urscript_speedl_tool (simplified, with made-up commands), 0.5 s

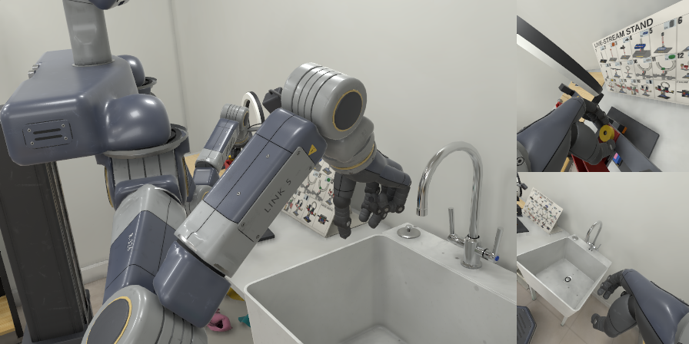R 111 334 655, -11 98 13, 76 0 65, 35, tips 15 22 124, 23 71 126, 7 72 126, -10 41 66, -21 39 60. L -79 588 1556, -5 100 1, -10 0 -99, 28, tips 18 -24 124, 24 -67 125, 6 -69 125, -10 -43 56, -22 -42 51. Base. Camera 828, -3 36 93, 100 8 0

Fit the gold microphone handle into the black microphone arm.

right: speedl(in_tool([0.000, 0.000, 0.000, 0.00, 0.00, 0.00]), a=5)
right: rq_move(162)
right: set_thumb([0.000, 0.000, 0.000])
right: set_index([0.000, 0.000, 0.000])
right: set_middle([0.000, 0.000, 0.000])
right: set_ring([0.000, 0.000, 0.000])
right: set_little([0.000, 0.000, 0.000])
left: speedl(in_tool([-0.002, 0.000, -0.025, 0.00, 0.00, 0.00]), a=5)
left: rq_move(165)
left: set_thumb([-0.003, 0.002, 0.000])
left: set_index([0.000, -0.003, 0.000])
left: set_middle([0.000, -0.002, 0.000])
left: set_ring([0.000, 0.003, 0.009])
left: set_little([0.002, 0.005, 0.013])
set_base([0.000, 0.000, 0.000])
